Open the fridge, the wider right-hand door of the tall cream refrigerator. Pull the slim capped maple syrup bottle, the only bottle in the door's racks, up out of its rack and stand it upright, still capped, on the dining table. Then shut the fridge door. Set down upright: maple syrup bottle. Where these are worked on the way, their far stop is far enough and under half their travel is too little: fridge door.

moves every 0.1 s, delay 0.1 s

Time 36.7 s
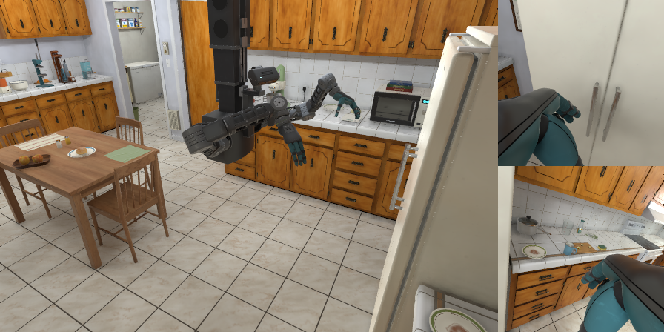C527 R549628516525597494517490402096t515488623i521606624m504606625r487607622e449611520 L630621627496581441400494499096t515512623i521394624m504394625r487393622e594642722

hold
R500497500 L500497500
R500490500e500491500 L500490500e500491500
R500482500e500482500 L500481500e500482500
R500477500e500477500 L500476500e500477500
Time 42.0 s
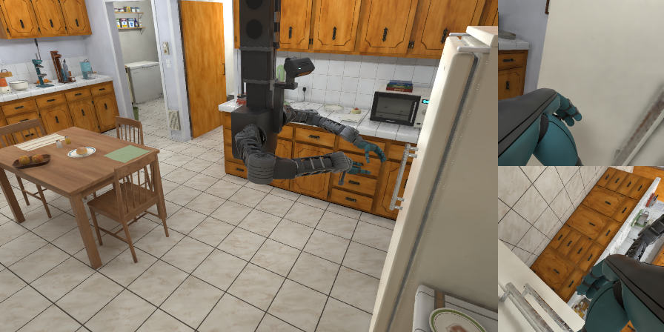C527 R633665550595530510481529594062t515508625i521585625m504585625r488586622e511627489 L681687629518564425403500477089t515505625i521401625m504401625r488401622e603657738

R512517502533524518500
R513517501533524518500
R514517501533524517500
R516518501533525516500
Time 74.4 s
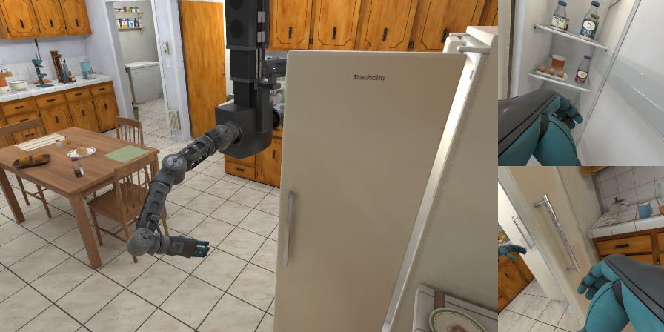C527 R457691459527560575594501466057t515511624i521583626m504583625r488583622e422642517 L584701551485564425402500519079t515500625i521407626m504407626r487406622e615676666

B525503551
B522502547
B518502542
B516501538
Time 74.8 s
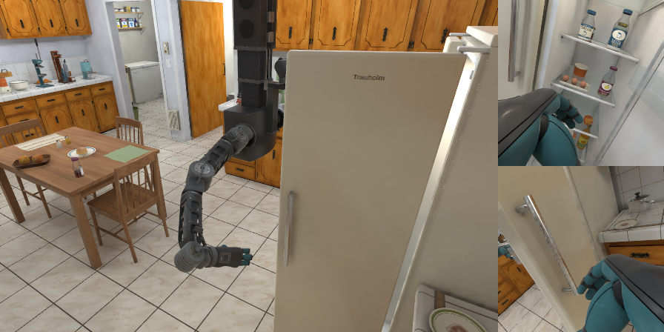C527 R492691449516560578598501480057t515511624i521583626m504583625r488583622e451642501 L604701559497564423400500504079t515500625i521407626m504407626r487406622e619676678

B513500534
B511500529
B509500524
B507499520
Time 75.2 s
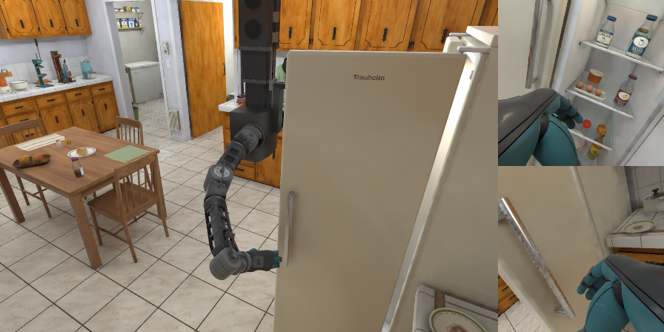C527 R514691446508560579599501489057t515511624i521583626m504583625r488583622e470642493 L616701566504564423400500495079t515500625i521407626m504407626r487406622e619676686

B505499515
B503500510
hold
hold
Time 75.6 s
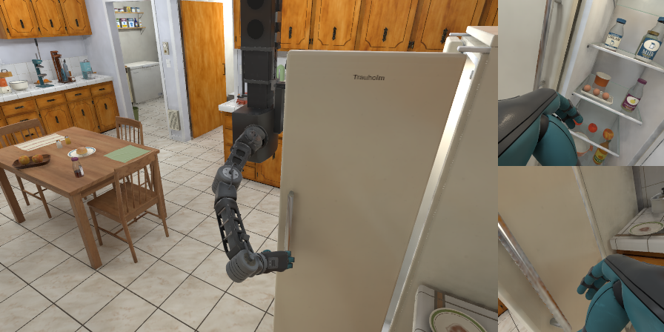C527 R524691445505560580600501493057t515511624i521583626m504583625r488583622e479642490 L620701569507564423400500491079t515500625i521407626m504407626r487406622e618676690

hold
hold
hold
R507506509501502500500 L509499512500499500500
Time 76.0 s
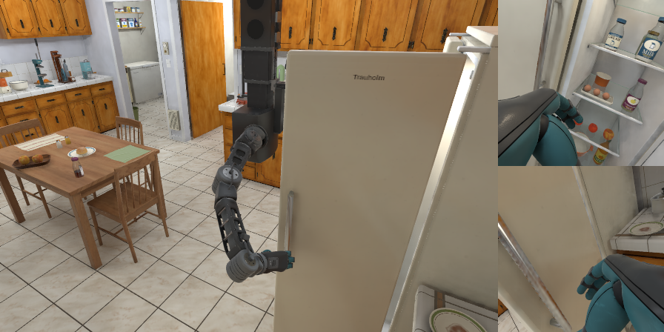C527 R523691445505560580600501493057t515511624i521583626m504583625r488583622e479642490 L620701569507564423400500491079t515500625i521407626m504407626r487406622e618676690

R514513518502505500500 L520497525500497500500
R518519526502507499500 L528496537500496500500e500486538
R520519530502508499500 L532495541500495500500e498483542
R520516535502507499500 L534495543500495500500e495482544
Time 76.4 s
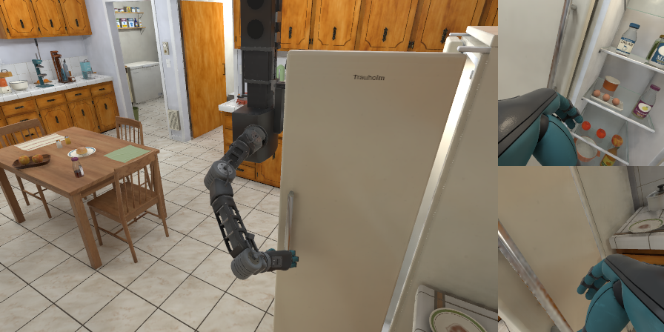C527 R530696453511558580599500486057t515511624i521583626m504583625r488583622e472638492 L628700580510564424401500487079t515500625i521407626m504407626r487406622e618673700

R518513540502506500500 L533496544500495500500e492481544
R514507542 L534495544500495500500e490479542
R510502541 L534494544500495500500e487479539
R508500537 L535495544501495500500e485480538
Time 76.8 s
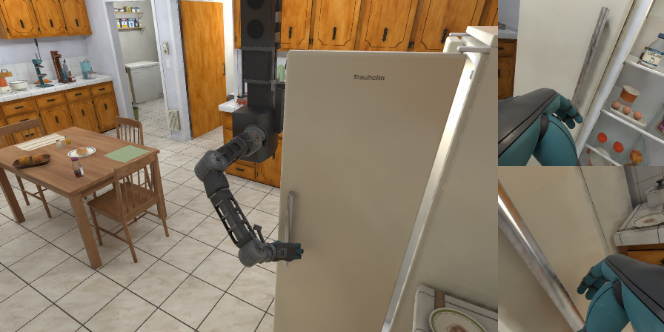C527 R537701470517556581598501479057t515511624i521583626m504583625r488583622e464629495 L643698599516564425402500479079t515500625i521407626m504407626r487406622e615665718

R507500534 L534495543501495500500e485480534
R505500532500499499500 L532496540500495500500e485481529
R503501532501498500500 L529496537500495500500e486483524
R504503538501497500500 L524496532500496500500e488485519
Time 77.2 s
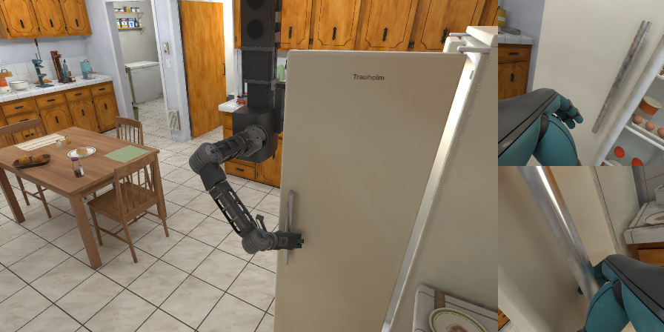C527 R539701483517557581598500479058t515511624i520584625m504583625r488583622e459623499 L657696616521564426404500472079t515500625i521407626m504407626r487406622e609656733

R505503541501496500500 L518497524500497499500
R507502543 L510498513
R510503545500497500500i501498500
R514503550501497499500
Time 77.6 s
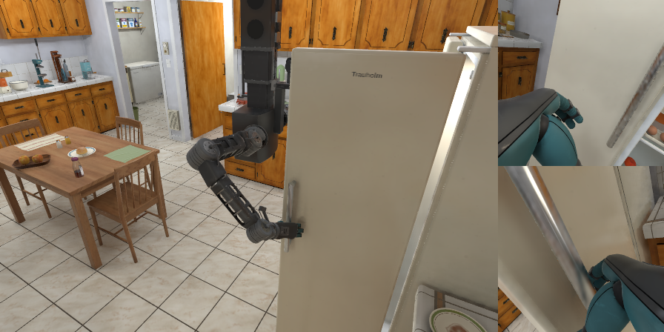C527 R542702501514556582599501483057t515511624i521583626m504583625r488583622e456619501 L664695625524564427405500469079t515500625i521407626m504407626r487406622e605652739

R518502553
R521502553e500504499
R524502551e501508497
R528502548500501500500
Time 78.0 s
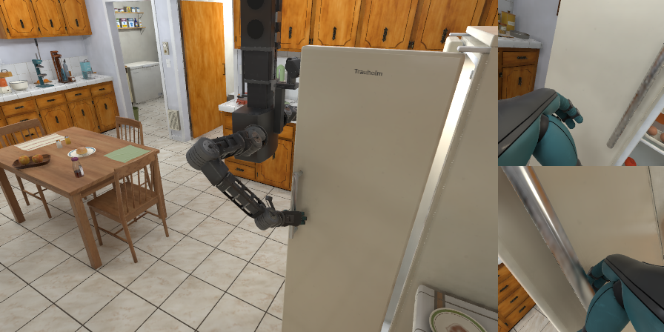C527 R550703523512555583599500485057t515511624i522582625m504583625r488583622e456618501 L664694625524564427405500469079t515500625i521407626m504407626r487406622e605652739

R531501547500502500500
R533501546501504500500i500502499
R535501544501505500500
R537501542500507500500i499503500
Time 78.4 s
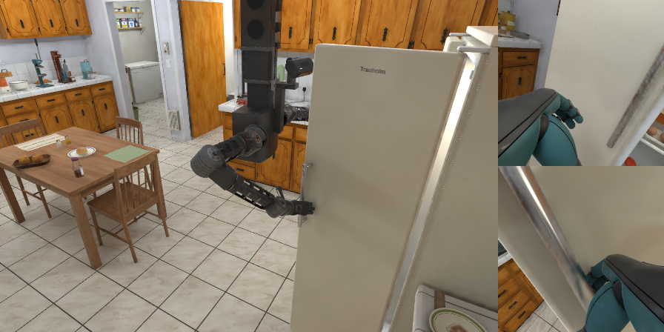C527 R563704542515554583598500481056t515511624i521581625m504583625r488583622e460624498 L664695625524564427405500469079t515500625i521407626m504407626r487406622e605652739

R539500540500508500500
R541500537500510499500
R544500534500511499500
R545500532500513500500
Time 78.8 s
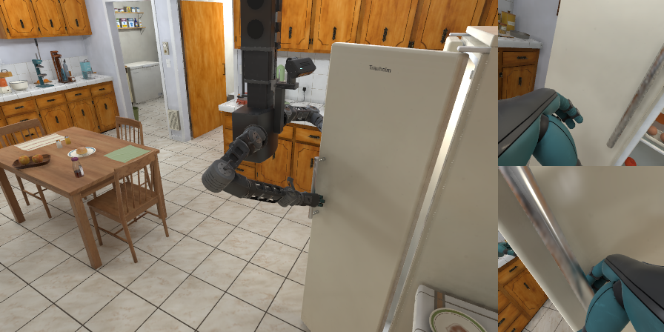C527 R580704558526554580595500469057t515511624i520583625m504583625r488583622e471637492 L664695625524564427405500469079t515500625i521407626m504407626r487406622e605652739

R547499530500514500500
R549499527500514500500e549547502
R550499525500515499500i501503500e553546507
R551498522500515499500e555543513
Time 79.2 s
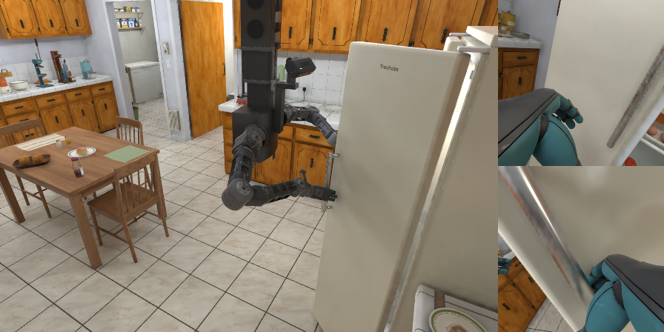C527 R601704570541554574587501451057t515511624i520582625m504583625r488583622e488657491 L664695625524564427405500469079t515500625i521407626m504407626r487406622e605652739

R552498519500515500500i502503501e555542520
R554498516499515500500e554537524
R554499514499516500500e554532529
R555498511500516500500i501503500e552526532
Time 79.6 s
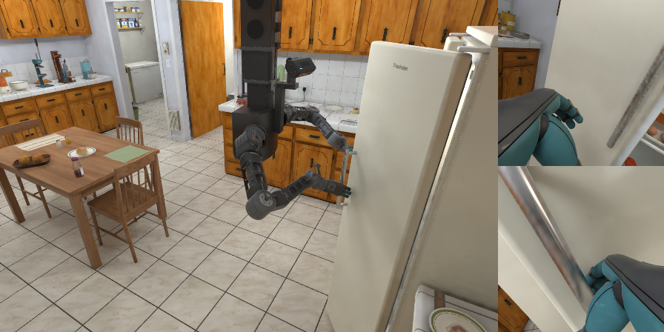C527 R624703578556554563575500434057t515511624i521582626m504583625r488583622e512674498 L664695625524564427405500469079t515500625i521407626m504407626r487406622e605652739

R555498508500516500500i500503500e550521534
R555497505500516499500e548516536
R555496503500517499500e546511538
R555496500500518500500e544506540
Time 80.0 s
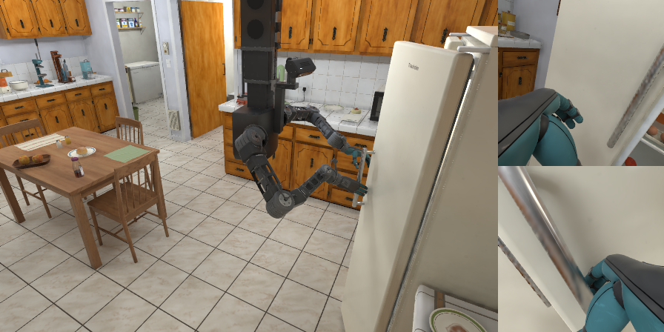C527 R647702581569554549557500418057t515511624i521583626m504583625r488583622e533683512 L664695625524564427405500469079t515500625i521407626m504407626r487406622e605652739

R554497497500518500500i500503499e542501541
R551497495500517500500e539497540
R548497493499517500500e536493540
R543497492499516500500e532490538
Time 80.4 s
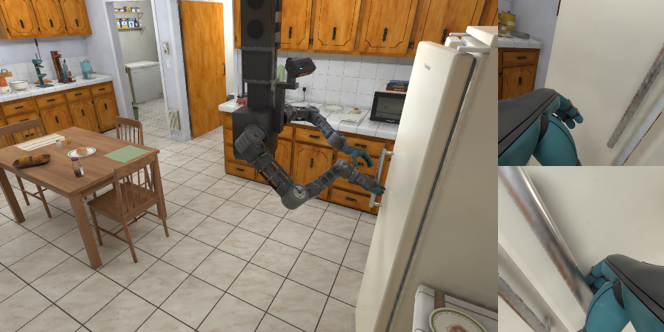C527 R670701579579554530535501406057t515511624i521584625m504583625r488583622e551684529 L664695625524564427405500469079t515500625i521407626m504407626r487406622e605652739

R538497491500514500500e528487535 L500500500
R533498490500512500500e524486532
R528498491500511500500e521485529
R522499493500510500500e519482524
